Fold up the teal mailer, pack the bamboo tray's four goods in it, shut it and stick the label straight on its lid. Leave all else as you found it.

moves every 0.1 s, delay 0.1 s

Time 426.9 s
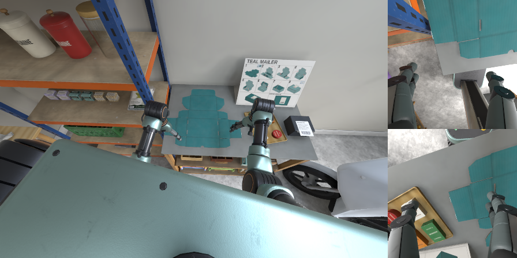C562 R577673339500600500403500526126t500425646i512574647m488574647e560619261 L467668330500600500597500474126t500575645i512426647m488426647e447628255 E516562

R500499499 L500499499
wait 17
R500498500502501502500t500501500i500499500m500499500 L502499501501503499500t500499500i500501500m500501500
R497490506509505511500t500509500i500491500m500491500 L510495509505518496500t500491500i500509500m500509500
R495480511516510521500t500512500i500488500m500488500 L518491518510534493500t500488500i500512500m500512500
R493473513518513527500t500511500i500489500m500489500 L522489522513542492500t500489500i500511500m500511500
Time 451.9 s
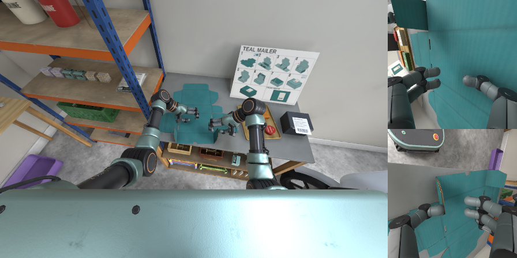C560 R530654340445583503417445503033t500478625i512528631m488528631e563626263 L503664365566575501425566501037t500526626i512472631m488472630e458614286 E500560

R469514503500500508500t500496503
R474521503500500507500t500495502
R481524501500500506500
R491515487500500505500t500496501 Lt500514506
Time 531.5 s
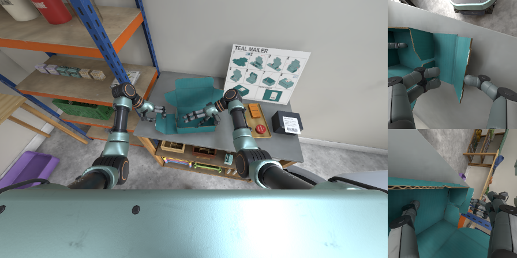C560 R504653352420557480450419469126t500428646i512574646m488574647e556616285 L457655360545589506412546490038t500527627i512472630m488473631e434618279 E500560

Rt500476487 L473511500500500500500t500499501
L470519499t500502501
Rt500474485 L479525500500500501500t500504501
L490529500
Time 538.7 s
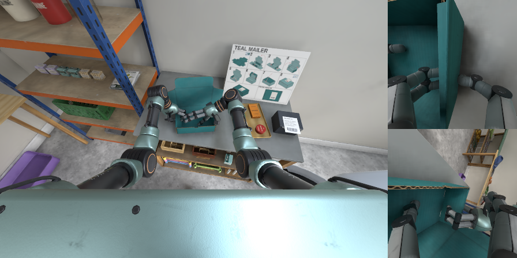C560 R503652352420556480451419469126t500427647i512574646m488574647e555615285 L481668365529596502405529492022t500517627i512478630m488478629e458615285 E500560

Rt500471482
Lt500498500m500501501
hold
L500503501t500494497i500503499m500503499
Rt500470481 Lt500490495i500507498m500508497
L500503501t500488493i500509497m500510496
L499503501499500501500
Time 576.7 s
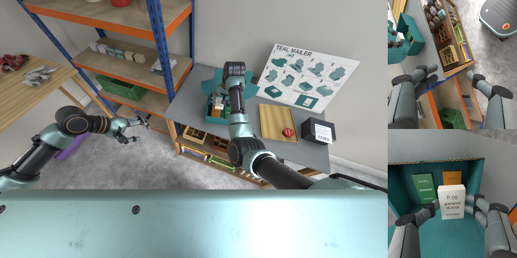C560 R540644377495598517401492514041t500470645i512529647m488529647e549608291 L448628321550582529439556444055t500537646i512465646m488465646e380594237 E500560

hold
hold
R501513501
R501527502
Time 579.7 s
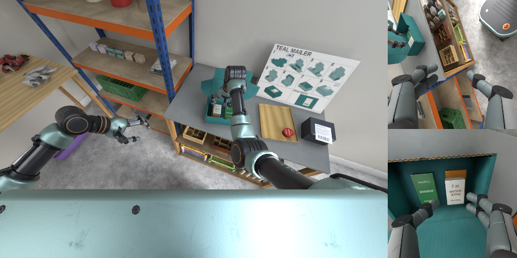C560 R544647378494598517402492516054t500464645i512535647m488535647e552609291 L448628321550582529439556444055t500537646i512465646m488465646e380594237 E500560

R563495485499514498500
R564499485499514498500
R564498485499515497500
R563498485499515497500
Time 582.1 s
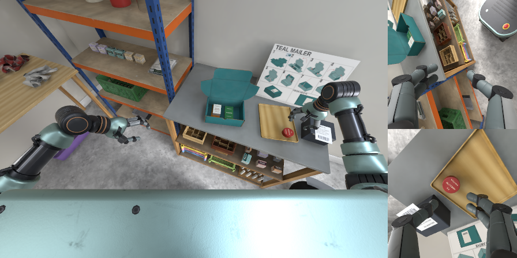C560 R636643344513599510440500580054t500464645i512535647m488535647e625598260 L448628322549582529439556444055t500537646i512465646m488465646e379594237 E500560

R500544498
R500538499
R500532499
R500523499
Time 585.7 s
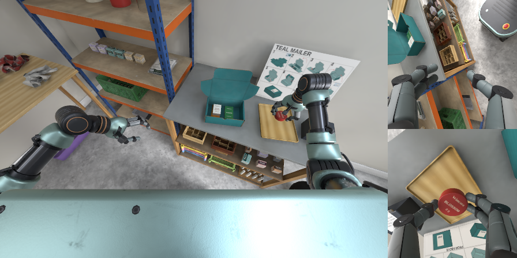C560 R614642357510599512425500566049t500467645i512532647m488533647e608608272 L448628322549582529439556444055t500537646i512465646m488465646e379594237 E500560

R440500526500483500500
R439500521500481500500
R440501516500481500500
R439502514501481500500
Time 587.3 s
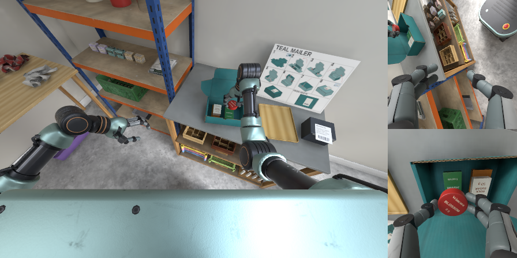C560 R558644374502599516401500514049t500467645i512532647m488533647e559612289 L448628321550582529439556444055t500537646i512465646m488465646e380594237 E500560

hold
hold
R500514501
R500528502
R500533502499500500500
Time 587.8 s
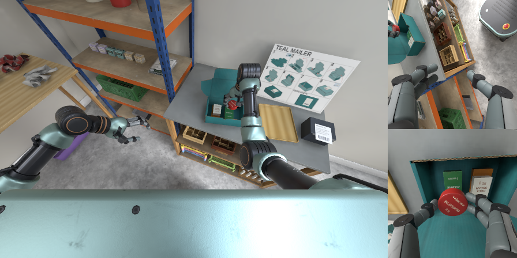C560 R559646375502599516401500514049t500467645i512532647m488533647e559612289 L448628321550582529439556444055t500537646i512465646m488465646e380594237 E500560

R499527502
R499522501
R499516499
R499508499
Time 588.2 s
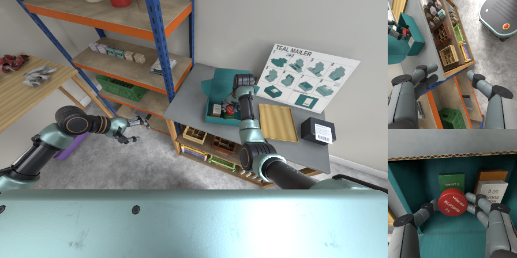C560 R558658376502599515401500514049t500467645i512532647m488533647e559612288 L448628321550582529439556444055t500537646i512465646m488465646e379594237 E500560

hold
hold
hold
Rt500505499i500496499m500496499
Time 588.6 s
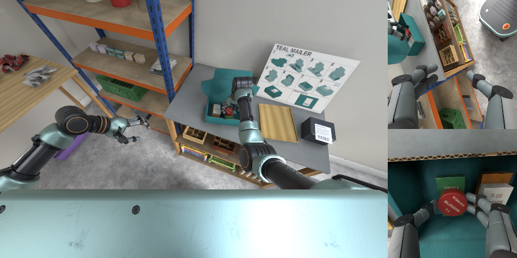C560 R558661376502599515401500514049t500466645i512532647m488533647e559613288 L448628321550582529439556444055t500537646i512465646m488465646e379594237 E500560

Rt500499500i500499500m500499500
R501499499t500498500i500502500m500502500
Rt500497500i500503500m500503500
Rt500497500i500505500m500504500
Rt500497500m500504500
Rt500497500i500504500
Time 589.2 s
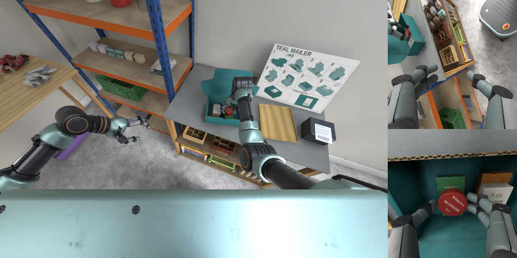C560 R558661376502599515401500514056t500463645i512535647m488536647e559613288 L448628321550582529439556444055t500537646i512465646m488465646e379594237 E500560

hold
hold
hold
R501489499
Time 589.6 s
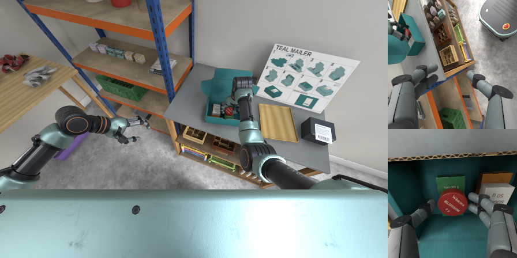C560 R558661376502599515401500514060t500461645i512538647m488538647e559613288 L448628321550582529439556444055t500537646i512465646m488465646e379594237 E500560

R501473499
R502461498500501502500
R506457497500502505500
R516462494500504511500
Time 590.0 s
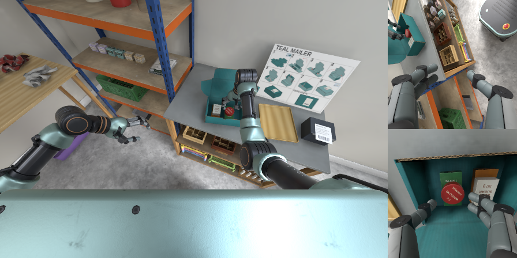C560 R558649376500599516401498515060t500461645i512538647m488538647e560612289 L448628321550582529439556444055t500537646i512465646m488465646e380594237 E500560

R527472489501506518500
R535479486501507524500
R537482484501508526500
R536483484501508526500
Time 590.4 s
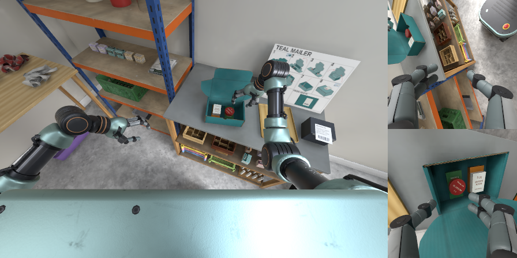C560 R569637372475595518407471523061t500461645i512538647m488538647e578611288 L448628321550582529439556444055t500537646i512465646m488465646e379594237 E500560

R536482484501509527500
R526485488500507521500
R512492493500503511500
R502498498
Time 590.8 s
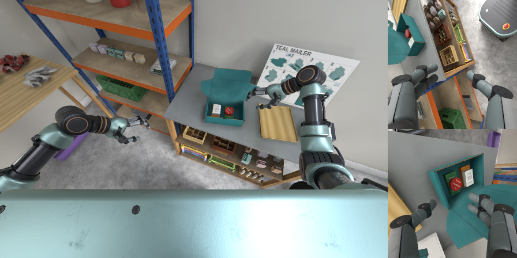C560 R581631367448583523424444532061t500461645i512539647m488538647e603607279 L448628322549582529439556444055t500537646i512465646m488465646e379594237 E500560

hold
hold
hold
hold
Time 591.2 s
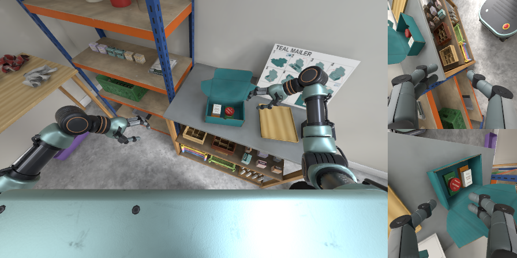C560 R581631366447582523425443532061t500461645i512539647m488538647e605607277 L448628322550582529439556444055t500537646i512465646m488465646e380594237 E500560

R500499498
hold
hold
hold
B503497498
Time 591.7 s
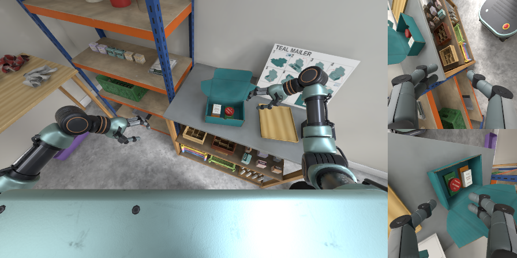C560 R581631366447582523425443532061t500461645i512539647m488538647e605607277 L448628322550582529439556444055t500537646i512465646m488465646e379594237 E500560

B511489490
B522477480
B531467471
B536462466
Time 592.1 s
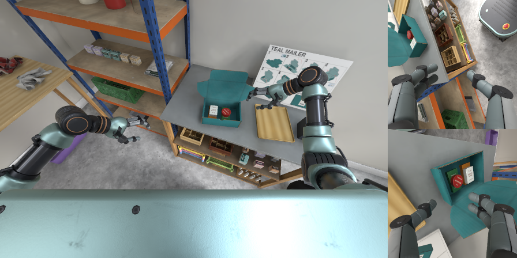C560 R582630367448582523424443532061t500461645i512539647m488538647e607607280 L448628322550582529440557444055t500537646i512465646m488465646e382594239 E500560

B536462467
B531467471
B523476478
B512488488
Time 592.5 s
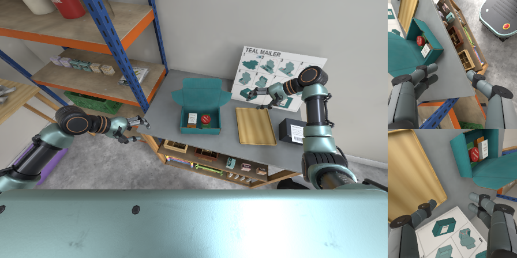C560 R580632366447582522425442532061t500461645i512539647m488538647e604607276 L447628321549582528439556444055t500537646i512465646m488465646e378594235 E500560

hold
R496497497
hold
hold
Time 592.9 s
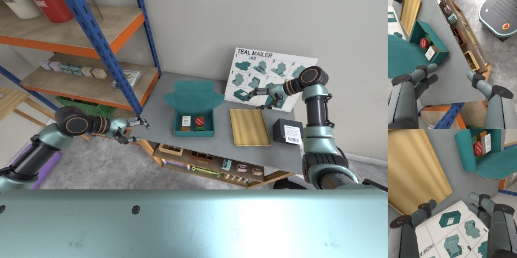C560 R581631366447582523425443532061t500461645i512539647m488538647e605607277 L448628321549582529439556444055t500537646i512465646m488465646e379593237 E500560

hold
hold
hold
hold
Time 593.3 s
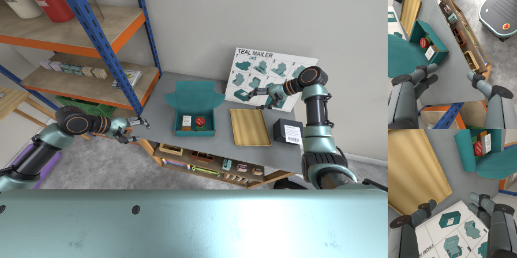C560 R581631366447582522425443532061t500461645i512539647m488538647e605607277 L448628321549582529439556444055t500537646i512465646m488465646e379594237 E500560

hold
R498498499501499500500t500501500i500499500m500499500 L500499501501501500500t500499500i500501500m500501500
R490496501505492498500t500505500i500495500m500495500 L504497511505509502500t500498500
R480493503510484496500 L509494522509517505500t500493499i500505500m500505500
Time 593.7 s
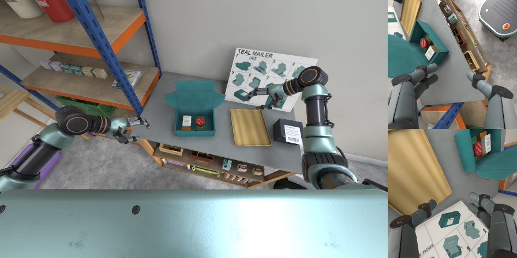C560 R581631366447582523424442531061t500461645i512538647m488538647e605607277 L448628322550582529439557445055t500537646i512465646m488465646e380595237 E500560

R474490505513479495500t500501500i500499500m500499500 L512493529512521506500t500497500i500502500m500502500
R472489505514477494500t500507499i500495499m500495499 L513492531514524506500t500493499i500506500m500506500
R470488504514476494500t500501500i500499500m500499500 L514492532514525507500t500502500i500499500m500499500
R470488503514477494500t500506499i500495499m500495499 L513491532514525507500i500499500m500499500
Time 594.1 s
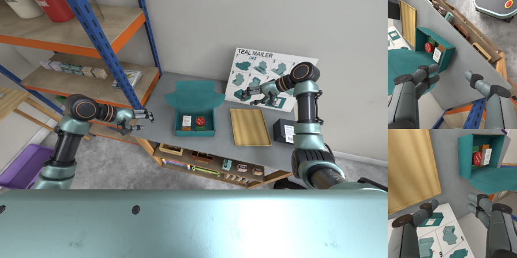C560 R570627368447582522416446499053t500465645i512535647m488534647e598609281 L452626333552581527422558475047t500532645i512468646m488468646e400614249 E500560

R470489504515476494500t500499500i500500501m500500501 L514491532515525507500
R470489504515476494500 L513492532515525507500
R470488504514476494500 L513492533514525507500
R470488504514477494500m500501500 L513492533514525507500
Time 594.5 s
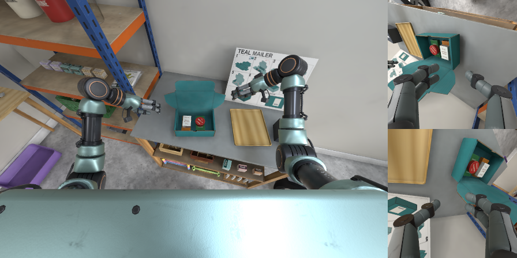C560 R557623370446582521419458458048t500468645i512533647m488532647e587610286 L458623348553581524415550517049t500534645i512467646m488467646e419619267 E500560

R470488504515476494500 L514491533515526507500
R470489504515476495500i500500499 L513491532515525506500
R479491503510483496500 L512491531515524506500
R490495501505492498500 L513492532515525507500
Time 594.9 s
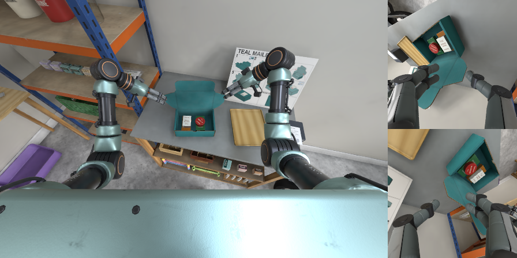C560 R545618372446582519437477426049t500467645i512533647m488533647e575609291 L464619362554582521426535557050t500534645i512467646m488467646e431614282 E500560

R498498499 L511493524511519505500
L506496510505508503500
L500499500502501501500
hold
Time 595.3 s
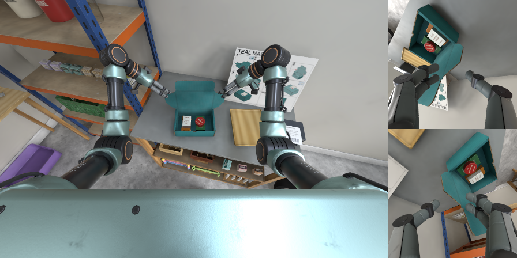C560 R542617372446582519443481420049t500467645i512533646m488533647e573609292 L467617372553583518441520579050t500534645i512467646m488467646e437608291 E500560

Rm500499500 Li500501500m500501500
R497505499t500508501i500491501m500490500 L503504500t500491500i500509500m500509500
R493513500t500511501i500488501m500488500 L508513500500501500500t500489500i500512500m500512500
R490518500t500511500i500488500m500488500 L511519500t500489500i500512500m500512500
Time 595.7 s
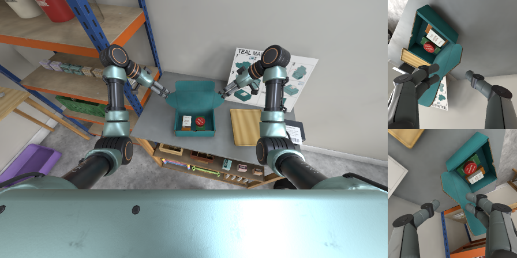C560 R542618372447582519442481420047t500468645i512532646m488531647e573609292 L468618372553582519441520579047t500533645i512469646m488468646e438609291 E500560

R489519499t500508500i500492500 L511519499t500489500i500511500m500511500
R491515498t500507498i500494498m500494498 L508515498501500500500t500495499i500504499m500504499
R495509497t500504500i500496500m500496500 L504509498t500498500i500503500m500503500
R499504496499501500500t500505499i500495499m500495499 L501503496500499500500t500496499i500503499m500503499
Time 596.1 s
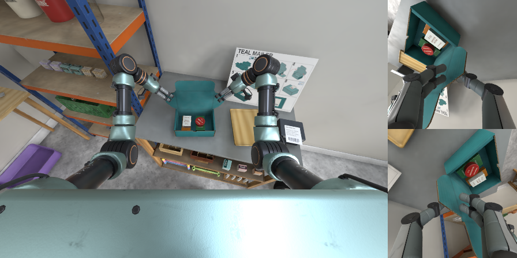C560 R537626372446582519443481420023t500480645i512520647m488520647e569612289 L472626372554582519442519579021t500519645i512482646m488481646e442611288 E500560

R501501494499502500500t500512496i500491497m500491497 L499501494499498500500t500489496i500509497m500509497
R501499492497507502500t500518492i500486495m500486495 L499500492496494499500t500498500i500501500m500501500
R500499490493513503500t500511495i500492497m500491497 L500498490493488497500t500493498i500505499m500505499
R498498489490517504500t500502500i500499501m500493499 L502498488490482496500t500494498i500504499m500506498
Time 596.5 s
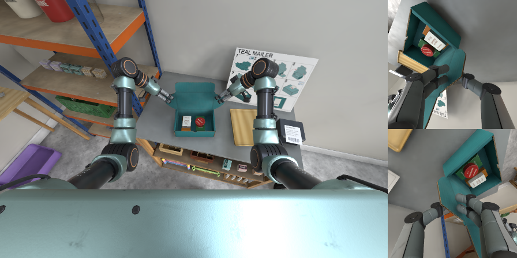C560 R537628370446582519439478424008t500488643i512511644m488515645e569613287 L472628370553582519439522576011t500514643i512487645m488485645e442613286 E500560

R495498488488520505500t500497502i500505503m500496500 L504498487488479495500
R492498488487522506500m500497499 L508498488487478494500i500504499m500507498
R489499488486523506500i500504501m500498499 L511499489486477494500t500495499i500501500m500506499
R487499491487522506500t500501500i500503501m500501500 L513499491487478494500t500497499i500499501m500504499
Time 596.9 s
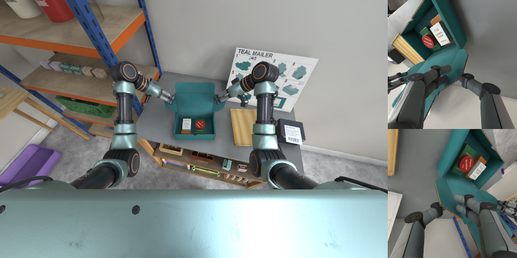C560 R536627366447582521422463449011t500484645i512511645m488514646e567616283 L474627366553582521422537551009t500514644i512490644m488486645e443616282 E500560

R485500493487522506500i500503501 L515499493487478494500t500498500i500498501m500502500
R485500495488519506500t500502499m500502501 L514499496489481495500t500499500i500497501m500499500
R486500497490517505500m500501501 L513499498490483495500t500500501i500497501m500498501
R489500499493512504500i500501500 L510500499493488496500t500503502i500495502m500496502
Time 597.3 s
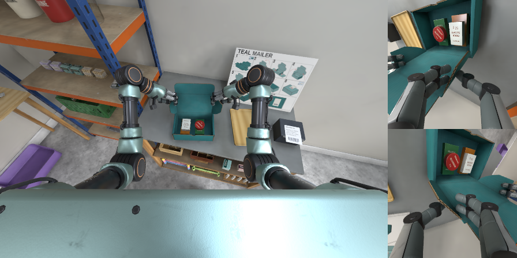C560 R531627363447582523415450483016t500481646i512514646m488514646e562618281 L479627363553582523415550516009t500515644i512489645m488488645e449618280 E500560

R492500500495508503500 L507500499495493497500
R495500500t500505499i500499500m500499500 L504500500498496499500
L502500500t500501500
Rt500505499 Li500499500m500499500
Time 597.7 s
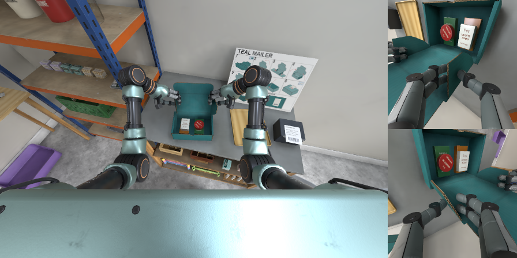C560 R528627363447582524416446499016t500481645i512515646m488513646e559618280 L481627363553582524416554501016t500518646i512485646m488485647e452618280 E500560

R497500499i500499499
Rt500503499i500501500m500501500 Lt500499500i500501500m500501500
R495500499t500508497i500496498m500496498 L499500500i500505500m500505500
R491500500t500516493i500491496m500491496 L495500500
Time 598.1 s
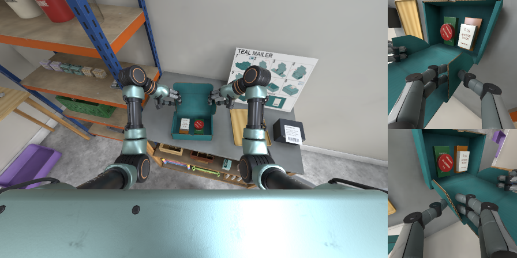C560 R528627363447582524416446499014t500483645i512513646m488513646e559618280 L482627363552582524416554500018t500519646i512484646m488484647e452618279 E500560

R490499500t500522490i500486494m500486494 L494500500i500505500m500506500
Rt500517492i500490496m500489496 L497499500500501499500i500505500m500506500
Rt500514493i500492497m500487495 Li500505500m500506500
R499499499t500514494i500492497m500487495 L501499499i500505500m500506499
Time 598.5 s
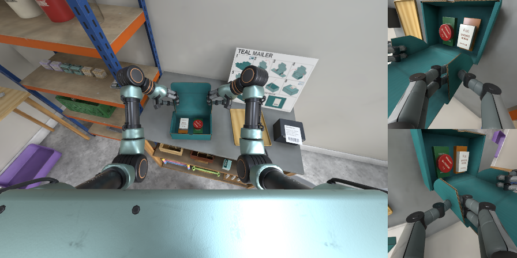C560 R526627363447582523416446499001t500490642i512506643m488510644e557618280 L480627363553582524416554501012t500519646i512490647m488490647e450618280 E500560

Lt500497499i500501500m500501499
Ri500492497m500487495 Lt500492497i500503498m500503498
Rt500515493i500491496m500486494
Rt500516492 Lt500492498m500503499
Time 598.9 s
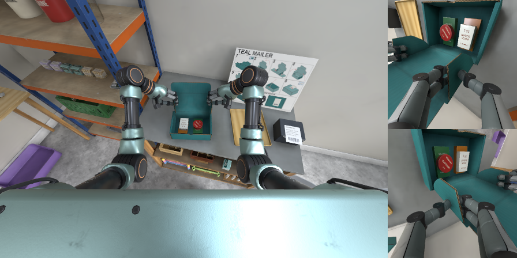C560 R526627363447582523416446499000t500490643i512506643m488509645e556618280 L480627363553582523416554501007t500519646i512494646m488495646e449618279 E500560

R498500494505500501500 L501501495505500500500t500493498i500503499
R498503487513500500500 L501504487513500499500t500493498i500504499m500502500
R498505481518499501500 L501506481518501497500t500493497i500505498m500502499
R498504479519499503500 L499507480519502495500t500492497i500506497m500503498
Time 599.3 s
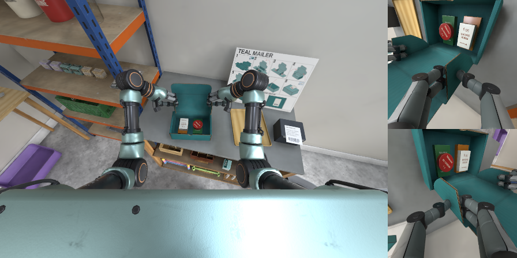C560 R526628361448580530416446495000t500490643i512506643m488508644e555621273 L479628361553579530416554504004t500516645i512494646m488497645e450621273 E500560

R498505481519498505500 L499508482519502494500m500504498
R499507484519497506500 L499509484519502493500t500491497i500507497
R499508485519497506500 L499510485518503493500m500505498
R499509485519497505500 L499512485518503493500t500490497i500508497m500507497
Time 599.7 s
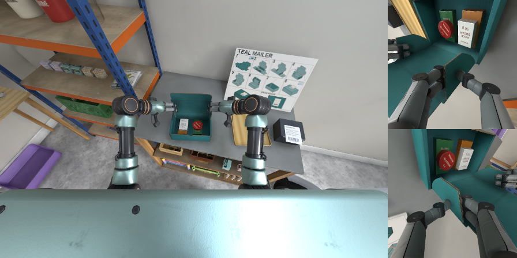C560 R526631355443566549419445478000t500490643i512506644m488509645e557627255 L479631355559564549421557521003t500515645i512494646m488497645e445628254 E500560

R499511484520498503500t500515493i500489495m500486493 L499514485519503495500t500489496i500509496
R498512485520498502500 L500515486520502497500i500510496m500509496
R498513487520498501500 L501515487520501498500t500488496i500511495m500510495
R498515488520499500500 L501517488519501498500
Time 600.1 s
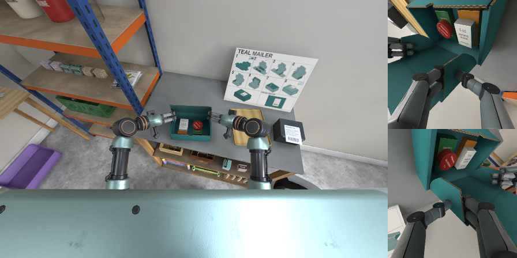C560 R526635349439548563422450462001t500490643i512507644m488509645e561629236 L478636349565545562425554539003t500515645i512494646m488496646e439629236 E500560

R498516488520500500500i500487494m500485493 L501518489519501499500t500487495i500512494m500511494
R498516489520499500500 L501518491520501499500t500486494m500512494
R499513492515500499500 L501514494515500499500
Rt500515494i500486493m500486493 L501507497t500484493i500513493m500513493
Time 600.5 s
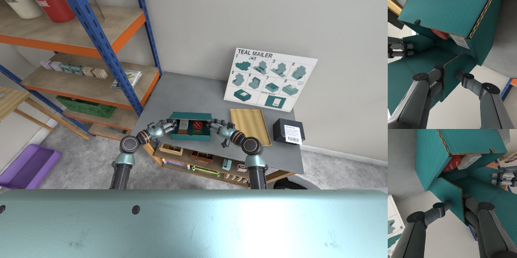C560 R525641344438528574422464449001t500490643i512508645m488508645e561627222 L478642345566525571427542553002t500515645i512494646m488496646e438627224 E500560

hold
Lt500483493i500514493m500515492
hold
Rt500510496i500490495m500489495 L500501500t500492497i500507497m500507497
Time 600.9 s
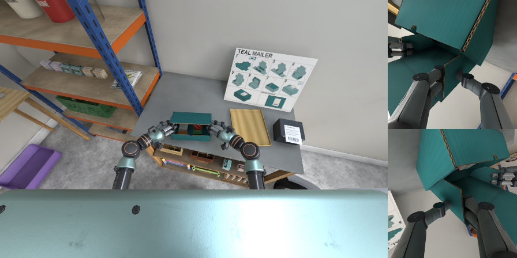C560 R525642343439524576421467448001t500490643i512507645m488509645e560626220 L478644344565520573426539555002t500514644i512495646m488496646e439627222 E500560

Rt500506498i500493496m500492496 L498501500t500501500i500499500m500499500
Rt500504499i500494497m500494497 L496500500t500502500i500498500m500498500
Rt500502500i500495497m500495497 L495500500t500503500i500497500m500498500
Rt500501500 L495500500t500504500i500496500m500497499
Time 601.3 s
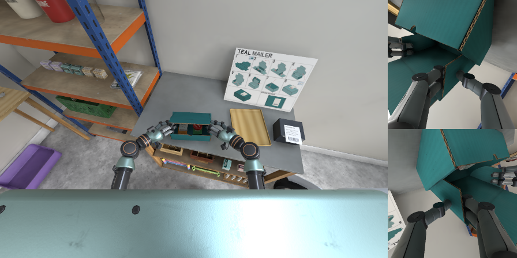C560 R525642344439524576421467447002t500490644i512508645m488510646e560626220 L477644344565520573426539555005t500516644i512493646m488494646e437627222 E500560

Ri500496498 L495500500t500510501i500487501m500487500
Rt500501500i500497498 L496500500t500511501i500487501m500484500
Ri500498499m500495498 L495499500t500508501m500485500
L496494494t500501500m500493500
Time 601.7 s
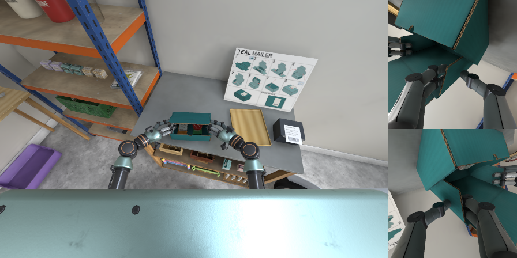C560 R525642344439524575422467447003t500489644i512508644m488510646e560626220 L475644345566520573427539556026t500525645i512482647m488482646e435627223 E500560

Ri500498499m500496498 L497486485t500496500m500499500
Rt500500501 L496482478i500499500
L494481477
Ri500498499 L484483484498500499500
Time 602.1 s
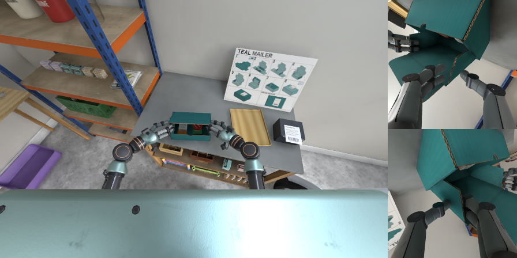C560 R525642344439524575422467447003t500489644i512508645m488511646e560626220 L473639338566520573426539555027t500523645i512479647m488478646e430624217 E500560

L469486493495500498500
L472487498489499496500
Ri500498499 L489487498483498494500
L503485496480497493500
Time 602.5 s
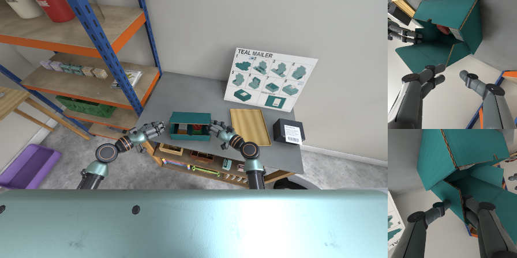C560 R525642344439524575422467447003t500489644i512508645m488511646e561626220 L464633335566526570428549549027t500523645i512479647m488478646e411617215 E500560

L509483495476497493500
L511481494473497492500
L511480494470496490500
L512479494467495490500
